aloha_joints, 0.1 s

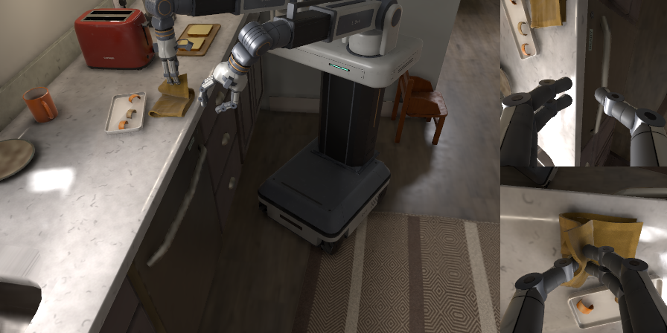R joints 8 102 145 3 -100 -46, 601 -241 999, 4 5 -100, 78 62 6, 0, tips 0 -10 145, 12 7 146, -12 8 147. L joints -2 102 145 29 -82 -56, 667 21 1040, 29 -49 -82, -42 70 -57, 27, tips 0 22 145, 12 -21 146, -12 -21 146. Torso joints 613. Camera 1281 789 1682, -51 -53 -68, -67 74 -7
[-0.038, 1.772, 0.145, 0.514, -1.438, -0.974, 0.21, 0.000, 0.022, 0.145, 0.012, -0.021, 0.146, -0.012, -0.021, 0.146, 0.134, 1.780, 0.145, 0.044, -1.748, -0.800, 0.00, 0.000, -0.010, 0.145, 0.012, 0.007, 0.146, -0.012, 0.008, 0.147, 0.613]

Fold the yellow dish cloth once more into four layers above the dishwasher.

[-0.038, 1.772, 0.145, 0.514, -1.438, -0.974, 0.21, 0.000, 0.022, 0.145, 0.012, -0.021, 0.146, -0.012, -0.022, 0.147, 0.072, 1.766, 0.180, -0.099, -1.881, -0.770, 0.00, 0.000, 0.003, 0.139, 0.012, -0.003, 0.142, -0.012, -0.003, 0.142, 0.613]
